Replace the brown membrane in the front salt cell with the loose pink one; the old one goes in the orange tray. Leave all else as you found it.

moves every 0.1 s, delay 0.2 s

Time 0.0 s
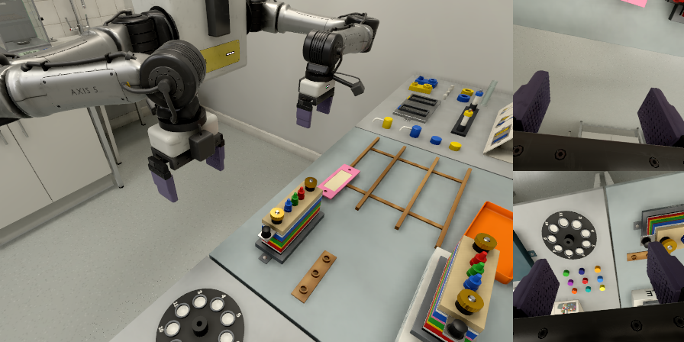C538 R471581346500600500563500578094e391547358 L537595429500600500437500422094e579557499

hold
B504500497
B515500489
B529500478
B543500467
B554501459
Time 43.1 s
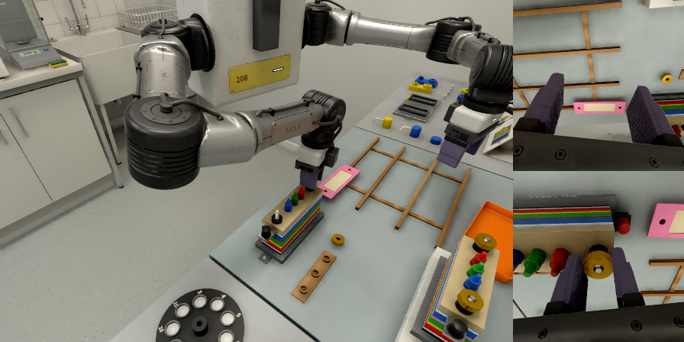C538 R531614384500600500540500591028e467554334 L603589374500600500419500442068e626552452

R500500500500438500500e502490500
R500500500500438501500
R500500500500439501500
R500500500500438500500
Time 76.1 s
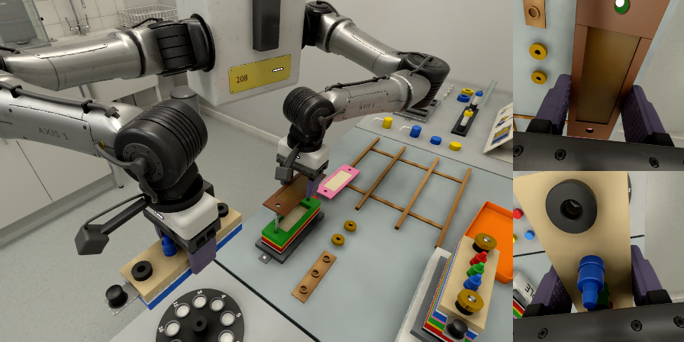C538 R474589314500600500423500563056e398539345 L522607372500600499422500563055e592563415

L545500507501502500500
L552507508500502500500e536499530
L554509508
L554510508500501499500
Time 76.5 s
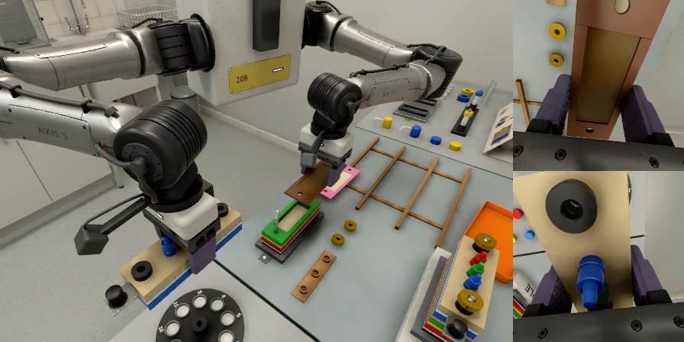C538 R474589314500600500423500563056e398539345 L539603375499600500424500565055e606560426

L554511507500502500500
L554510505500502500500
L555510503500502500500
L555510500
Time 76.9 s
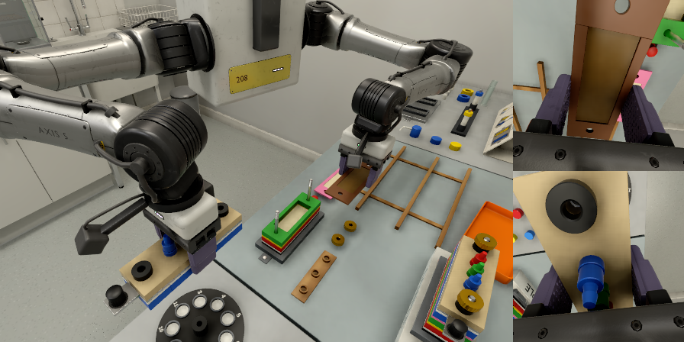C538 R474589315500600500423500563056e398539345 L559607379499600499425500566055e616561437

L554510497500501499500
L554510495500502499500
L554510492e509499517
L554509489500501500500e506499512
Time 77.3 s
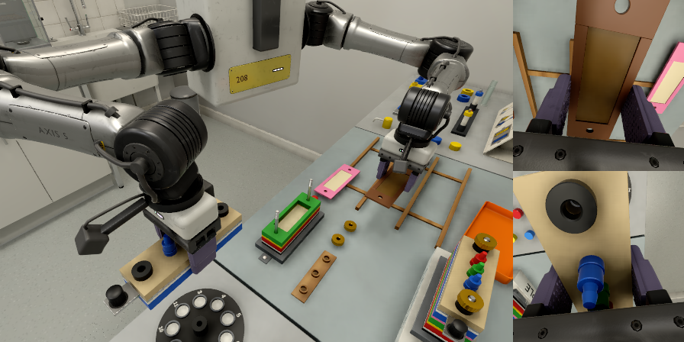C538 R474589315500600500423500563056e398539345 L582611380499600500427500568055e624562450

L554509487500502500500e503499506
L553510485
L552510483499501499500
L551509481499502499500
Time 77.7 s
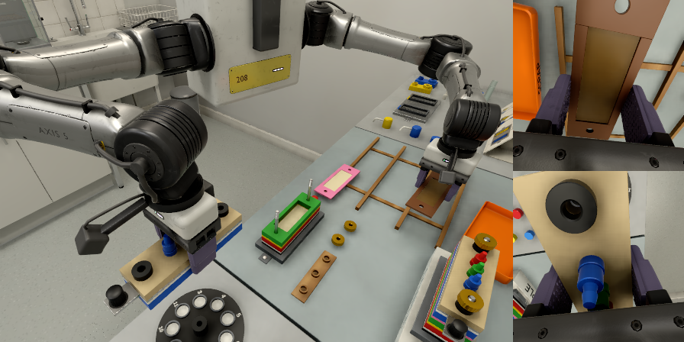C538 R474589315500600500423500563056e398539345 L605615377499600500429499570055e626562455

L550510481
L547512482
L543516484500501499500
L531522488
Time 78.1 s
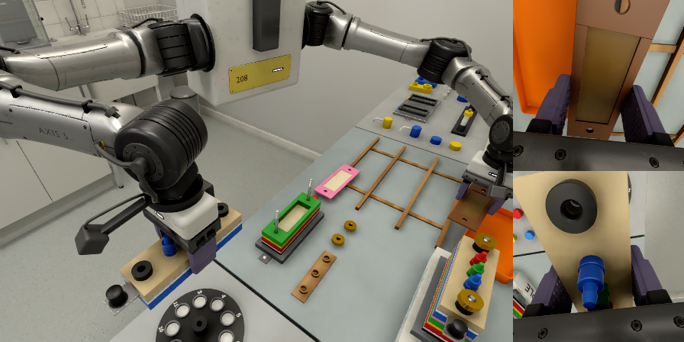C538 R474589315500600500423500563056e398539345 L630620369499600500430500572055e623565449

L519527491
L508525495
L502519497
L500510498
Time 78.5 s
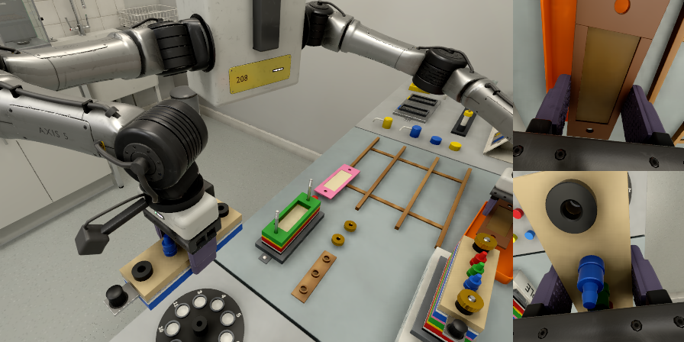C538 R474589314500600500423500563056e398539345 L642628366500600500431500573055e618568443

hold
hold
hold
hold
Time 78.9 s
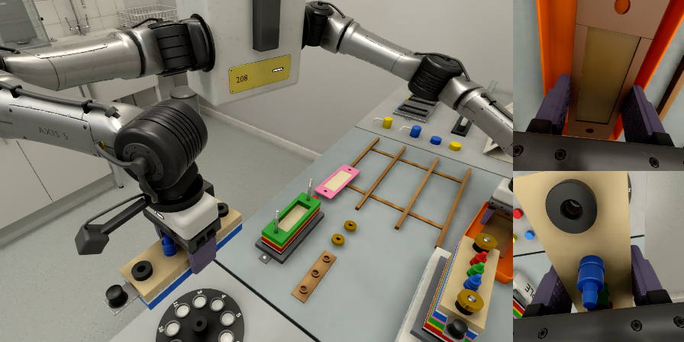C538 R474589315500600500423500563056e398539345 L643634365500600500431500573055e616571441

hold
L501504498500498500500
L502509496500497500500
L502513497500497500500
L501513498
L500513499
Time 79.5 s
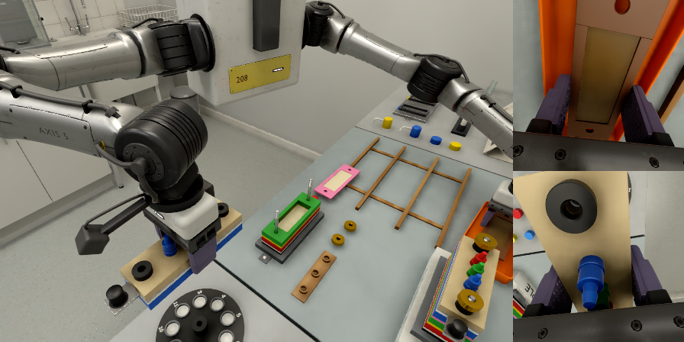C538 R474589315500600500423500563056e398539345 L643635365500600500429500571055e615572439

L500511499500500500510
L500507500500500500508
hold
hold
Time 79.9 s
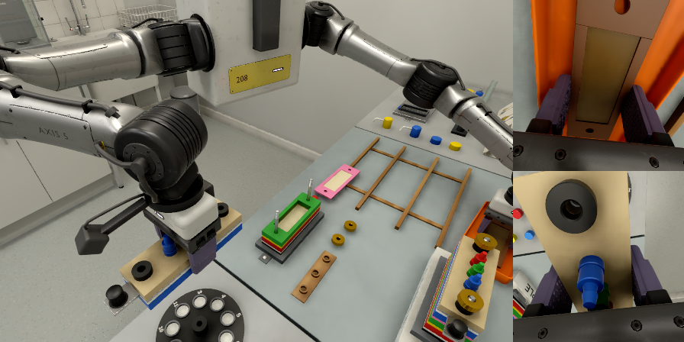C538 R474589315500600500423500563056e398539345 L643641364500600500429500570055e612575437

hold
hold
hold
hold
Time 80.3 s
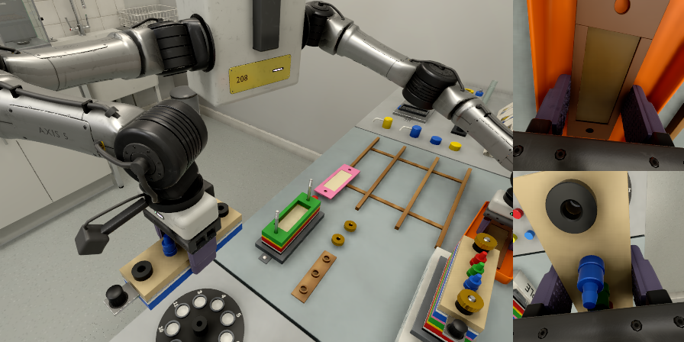C538 R474589315500600500423500563056e398539345 L643641364500600500429500570056e612575437

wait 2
L500493499e503493501
L500486499
L500478499
L498475502
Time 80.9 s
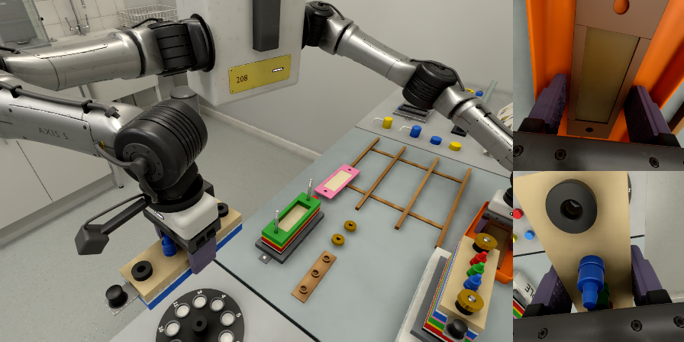C538 R474589315500600500423500563056e398539345 L643641364500600500429500570063e613574437

L491476506
L482482512500500501503
L472488518
L464492524500500500504e520494532
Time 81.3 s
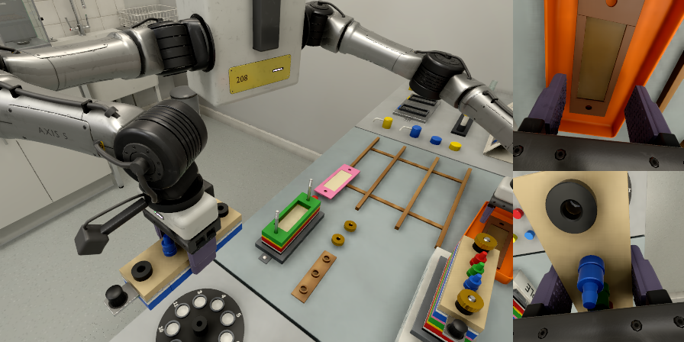C538 R474589314500600500423500563056e398539345 L642631365500600500429500570063e618569442

L458494528e518495531
L456494529500499501500e515496529
L455495530e512498525
L455495530
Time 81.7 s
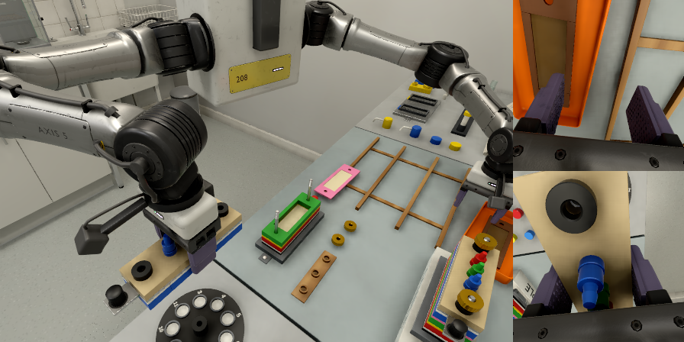C538 R474589315500600500423500563056e398539345 L627627374501600500429501570067e626567455

L455495530
L455495529501500500503
L455495529
L455495529500499501500
